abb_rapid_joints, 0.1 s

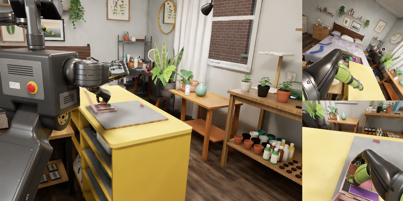R joints 86 0 -114 69 -138 67 -29, 632 52 47, 42 38 -83, 67 -74 -1, 25, tips 16 19 124, 15 73 125, 6 45 64, -10 42 57, -22 42 51. L joints 5 120 38 136 69 -77 150, 424 285 486, 84 -30 -45, -39 -91 -12, 96, tips 15 12 123, 21 -106 124, 4 -106 125, -13 -107 122, -28 -104 102. Torso joints 390. Base. Camera -744 -720 511, 92 28 -28, 31 -95 4
T_ROB_R: MoveAbsJ [86.0,-0.4,-114.1,68.9,-138.0,67.1,-28.6], vmax, fine, tool0;
T_ROB_R: g_MoveTo 25.1;
T_ROB_R: Set_thumb [15.5,18.6,124.0];
T_ROB_R: Set_index [14.8,72.8,125.3];
T_ROB_R: Set_middle [6.1,44.5,64.2];
T_ROB_R: Set_ring [-10.4,42.1,56.6];
T_ROB_R: Set_little [-21.9,41.7,51.4];
T_ROB_L: MoveAbsJ [5.0,119.9,37.7,136.1,68.5,-77.0,149.9], vmax, fine, tool0;
T_ROB_L: g_MoveTo 96.0;
T_ROB_L: Set_thumb [15.0,12.0,123.1];
T_ROB_L: Set_index [21.1,-105.6,124.2];
T_ROB_L: Set_middle [4.0,-106.2,125.3];
T_ROB_L: Set_ring [-12.6,-106.9,121.5];
T_ROB_L: Set_little [-28.2,-104.4,102.2];
Set_torso [390.0];
Set_base [0.0,0.0,0.0];

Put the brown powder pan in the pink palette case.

T_ROB_R: MoveAbsJ [85.5,-0.6,-114.3,68.5,-138.2,66.9,-28.5], vmax, fine, tool0;
T_ROB_R: g_MoveTo 9.5;
T_ROB_R: Set_thumb [15.7,24.8,123.1];
T_ROB_R: Set_index [15.5,66.6,124.3];
T_ROB_R: Set_middle [6.2,44.5,64.3];
T_ROB_R: Set_ring [-10.6,42.4,56.5];
T_ROB_R: Set_little [-21.5,41.7,51.3];
Set_base [0.1,0.0,0.0];
